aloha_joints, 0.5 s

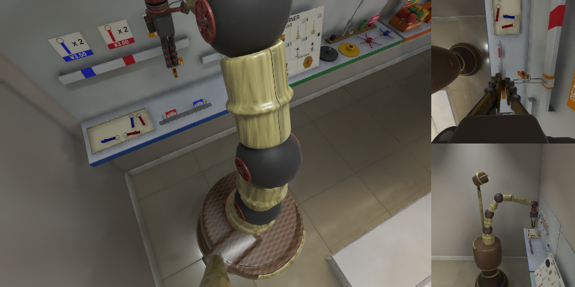R joints 8 11 12 86 0 71 -87, 603 -82 322, 0 0 -100, 98 -20 1, 9. Torso joints 154. Base. Camera 27 152 825, 36 -28 -89, -61 -79 0
[0.142, 0.189, 0.210, 1.495, -0.004, 1.238, -1.513, 0.07, 0.154, 0.000, 0.000, 0.000]

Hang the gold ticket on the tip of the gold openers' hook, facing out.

[0.151, 0.222, 0.205, 1.463, 0.009, 1.247, -1.516, 0.06, 0.154, 0.000, 0.000, 0.000]
